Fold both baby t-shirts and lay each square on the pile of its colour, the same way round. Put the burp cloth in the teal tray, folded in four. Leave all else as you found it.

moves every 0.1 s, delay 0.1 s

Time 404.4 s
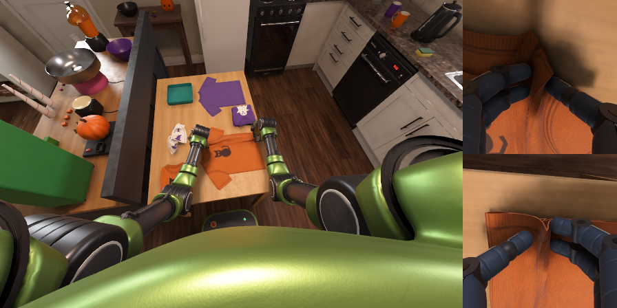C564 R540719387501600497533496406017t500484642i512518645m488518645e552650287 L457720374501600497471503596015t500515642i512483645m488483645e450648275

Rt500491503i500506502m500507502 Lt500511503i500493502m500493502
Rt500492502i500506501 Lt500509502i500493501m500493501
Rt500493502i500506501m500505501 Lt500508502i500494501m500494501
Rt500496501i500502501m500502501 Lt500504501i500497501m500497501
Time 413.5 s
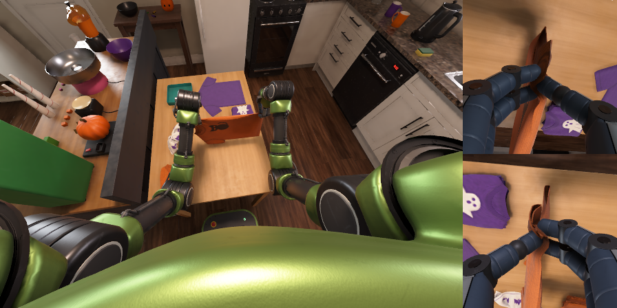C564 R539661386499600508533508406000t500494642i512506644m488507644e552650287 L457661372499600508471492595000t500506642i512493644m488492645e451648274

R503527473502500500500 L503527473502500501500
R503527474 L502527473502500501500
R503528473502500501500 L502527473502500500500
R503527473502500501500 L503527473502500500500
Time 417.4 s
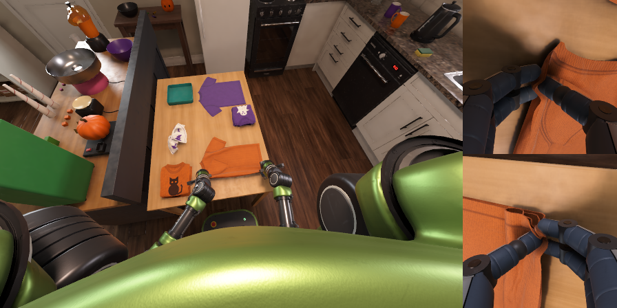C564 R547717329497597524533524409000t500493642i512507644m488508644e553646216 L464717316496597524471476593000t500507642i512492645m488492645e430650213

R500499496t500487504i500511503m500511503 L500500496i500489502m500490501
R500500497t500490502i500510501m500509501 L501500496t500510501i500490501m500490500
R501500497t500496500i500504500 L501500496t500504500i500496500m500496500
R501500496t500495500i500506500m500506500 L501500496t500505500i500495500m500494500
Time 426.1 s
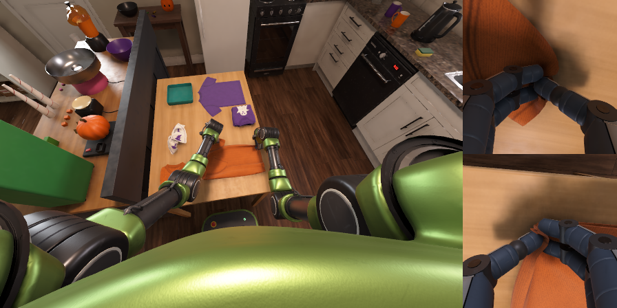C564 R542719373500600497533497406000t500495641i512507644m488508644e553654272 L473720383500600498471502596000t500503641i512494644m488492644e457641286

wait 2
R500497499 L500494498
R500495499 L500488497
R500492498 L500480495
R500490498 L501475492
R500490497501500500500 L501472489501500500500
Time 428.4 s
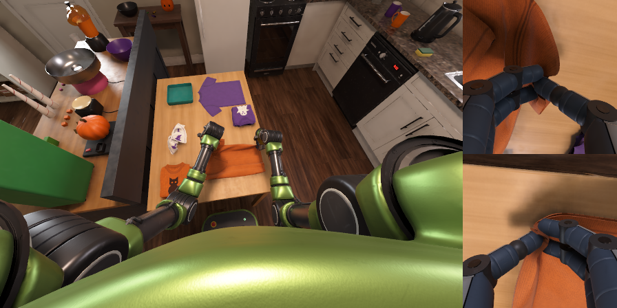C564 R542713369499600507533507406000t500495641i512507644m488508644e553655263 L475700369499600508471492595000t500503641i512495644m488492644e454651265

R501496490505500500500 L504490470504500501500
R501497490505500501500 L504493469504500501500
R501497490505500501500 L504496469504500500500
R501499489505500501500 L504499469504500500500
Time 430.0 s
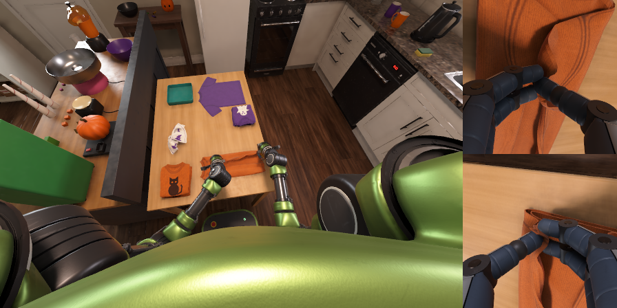C564 R544715358494594534532534412000t500495641i512507644m488508644e554654238 L481710332495596529471471591000t500503641i512495644m488493644e439655231

R501503496503501500500 L501513490
R500502498502500500500 L500507494
R500501498 L500503497
hold
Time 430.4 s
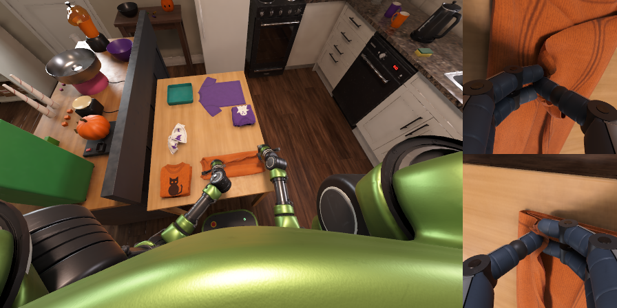C564 R544716357494593537532537413000t500495641i512507644m488508644e554653236 L482714330495595530471470591000t500503641i512495644m488493644e437655229

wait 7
L500500499
R500500498t500513493i500489495m500487494 L500501498t500488494i500510495m500512495
R501500494t500501500i500499500m500498499 L501501494t500501501i500499500m500501500
R501500488t500489504i500509503m500508502 L501501490t500512504i500491502m500493502
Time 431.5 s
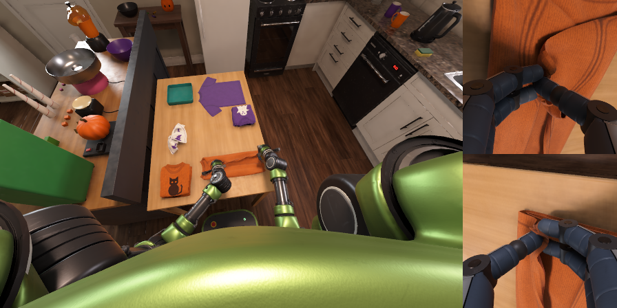C564 R545716357494593537532537413000t500494641i512507644m488508644e554653236 L482714330496595530471470591000t500503641i512495644m488492644e437655229

R502500487t500485504i500512502m500511502 L501501489t500518505i500486503m500489502
R501500488t500486504i500511502m500510502 L501501490t500515504i500489502m500491502
R501500490t500490502i500509501m500509501 L501501491t500511502i500490501m500491501
R501500490t500496500i500505500m500505500 L501501492t500504500i500496500m500495500
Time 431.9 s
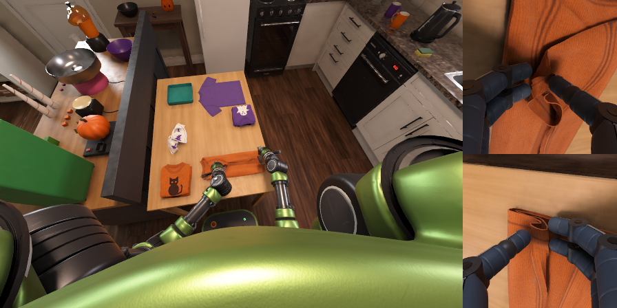C564 R545716353494593537532537413020t500481646i512518646m488517646e554652233 L482714327496595530471470591019t500519645i512483646m488483646e436654228

R501500491t500496500i500505500m500505500 L501501492t500505500i500495500m500494500
R501500491 L501501493
R502500491t500495500i500504500m500505500 L501501492t500505500i500495500m500495500
R502500490i500503500 L501500492
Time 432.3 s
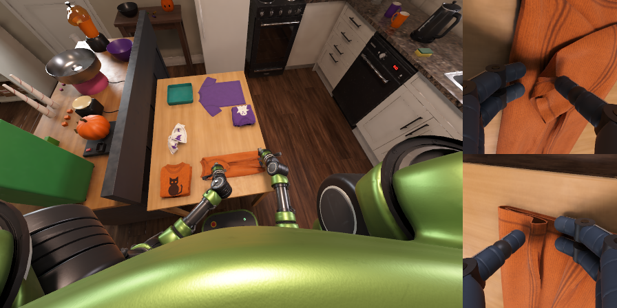C564 R546716349494593537532537413031t500475646i512524647m488523646e553651229 L483715324496595530471470591031t500525646i512477646m488477647e434654227

R502496488497500500500 L502496488497500500500
R502490485494500499500 L502490486494500499500
R501478488490500498500 L501478488490500499500
R501468493487500498500 L501468493489500498500
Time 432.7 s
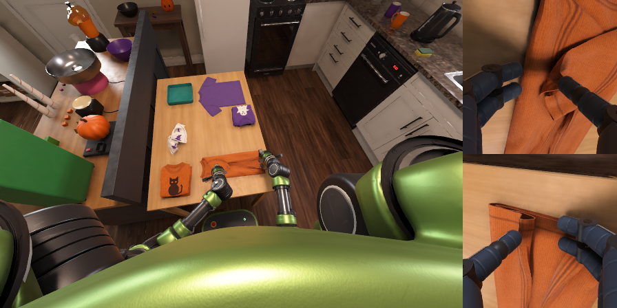C564 R546715345495594533532533411036t500473646i512526647m488526646e553651227 L483713320496596526471474592035t500527646i512474646m488474646e433654226

R501462498487500498500 L500462498490500499500
R501463500490501498500 L500463500492500499500
R500469500493501499500 L500470500
R500477500 L500477499
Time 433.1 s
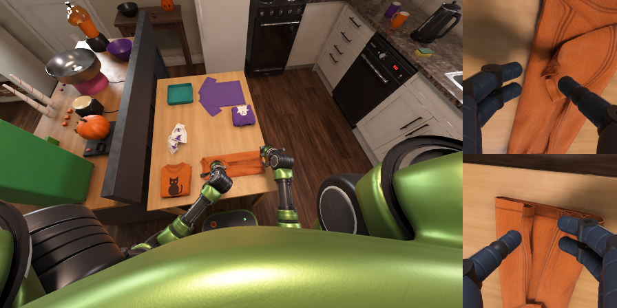C564 R547702344497598520533520408036t500473646i512526647m488526646e554652230 L483701319498599515471485594035t500527646i512474646m488474646e435654227

R500486499498500500500 L500487499499500500500
hold
L500498499
hold
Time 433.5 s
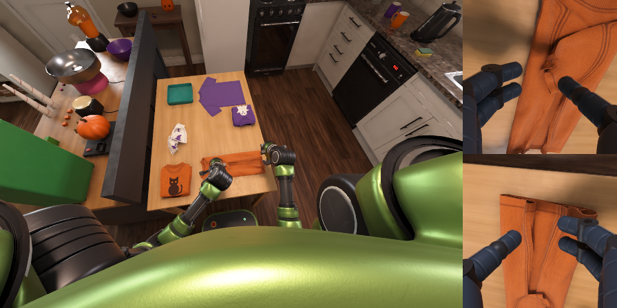C564 R547698344497598517532517407036t500473646i512526647m488526646e554652232 L483696319498599514471486595035t500527646i512474646m488474646e436654228

hold
hold
R499499499500499500500 L503500500500497497500
R499499499500498500500 L506501502500494493500
R500498499500497499500 L510501504499489488500
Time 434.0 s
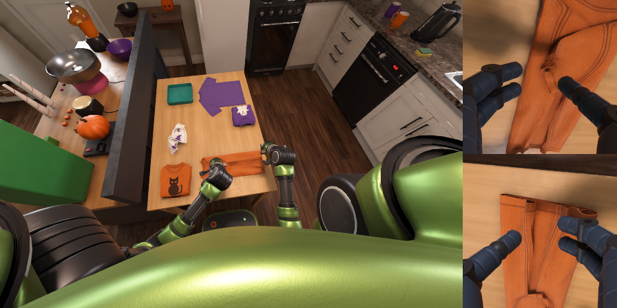C564 R547698344497598517533517407036t500473646i512526647m488526646e554652232 L484696319499599513469487594035t500527646i512474646m488474646e436654228

R501498498500496499500 L513501505499486485500
R500498498500495499500 L514500506499484483500
R500498498499495499500 L514500506499484483500
R500498498499496499500 L514500507498484483500
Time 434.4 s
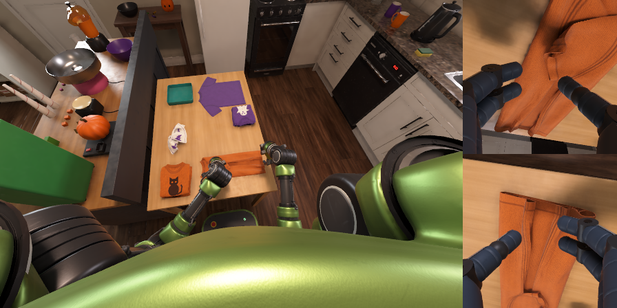C564 R547697344497599517538517409036t500473646i512526647m488526646e553652232 L489697321515598514452495588035t500527646i512474646m488474646e438655230

R500498498500496499500 L513500508498483484500
R500498497500496500500 L512500509498483484500
R500498497500495499500 L512499509498483484500
R500498497499495499500 L511497510498483484500
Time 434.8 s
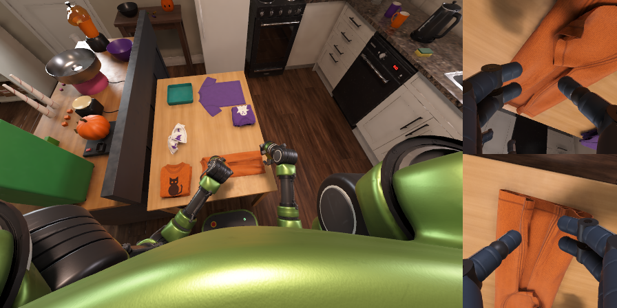C564 R547697343497599516542516411036t500473646i512526647m488526646e553652233 L494697324531594516436508576035t500527646i512474646m488474646e439655231

R500498498500495499500 L511495511498482484500
R500498498500495499500 L510495511498482484500
R500498498500496500500 L509495512498482485500
R500497497499496500500 L507494513498482485500
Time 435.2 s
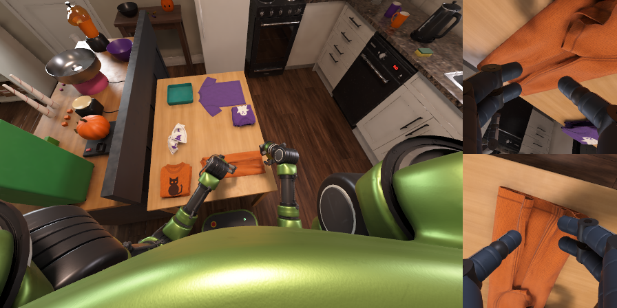C564 R547696343498599516548515414036t500473646i512526647m488526646e553652233 L498696329545587522424524560035t500527646i512474646m488474646e441655233

R501497498499496499500 L506494513498482485500
R500498497500495499500 L504493514498482485500
R500498498500495499500 L503494514498482485500
R500498497500495499500 L503493514497481486500
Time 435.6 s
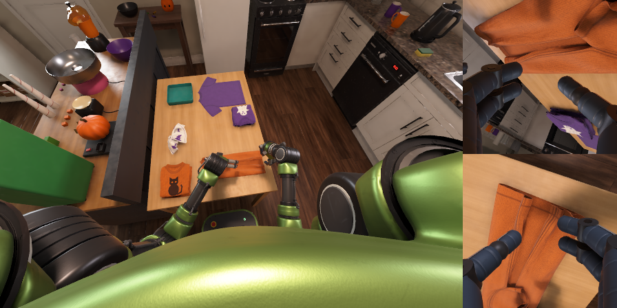C564 R547696342498599515553514416036t500473646i512526647m488526646e552653234 L500693334554578531418539542035t500527646i512474646m488474646e442655235

R500497498499495499500 L502493515497481486500
R500498498500496500500 L501493515497481486500
R500498498500496500500 L500493515497481487500
R500498497500496499500 L498493515497480487500
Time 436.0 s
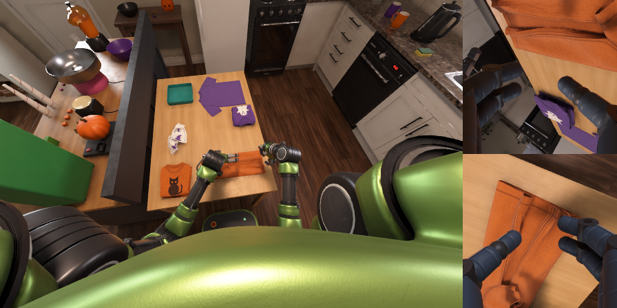C564 R547695342498599514557513419036t500473646i512526647m488526646e552653234 L501691340558570542419555522035t500527646i512474646m488474646e444655237

R500497497499495499500 L497493515497480487500
R500497497499495499500 L496494515496480488500
R500498498500495499500 L495494516496481488500
R500498498500495499500 L494494516496481487500
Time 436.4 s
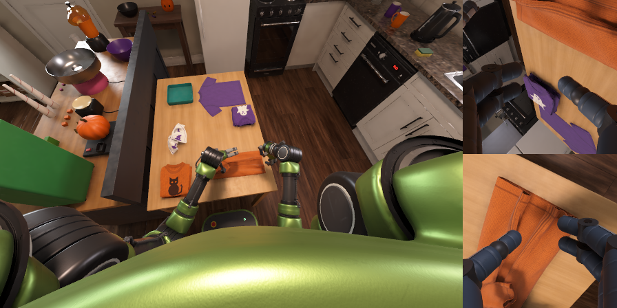C564 R547694341498599513563512423036t500473646i512526647m488526646e552653235 L500688346556562554427568497035t500527646i512474646m488474646e445655240

R500498498500495500500 L493495515496481487500
R500497498500496500500 L492495514496480487500
R500498497500496499500 L492495514496480488500
R499498497499495499500 L491496513496480488500
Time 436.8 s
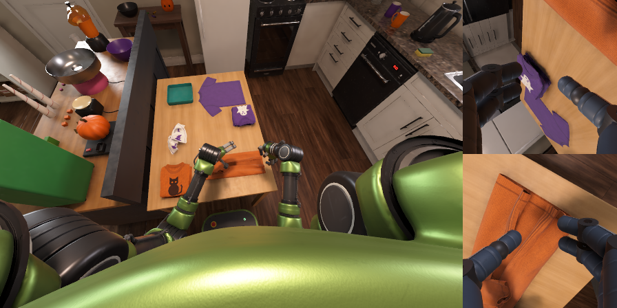C564 R547694341498599513567511426036t500473646i512526647m488526646e552653235 L497687352552557564442578478035t500527646i512474646m488474646e446655242

R499498497499495499500 L490496513495480488500
R498498497499495500500 L488497513495480489500
R497498497500495500500 L487497513495480489500
R496498497500496499500 L487497511495480489500
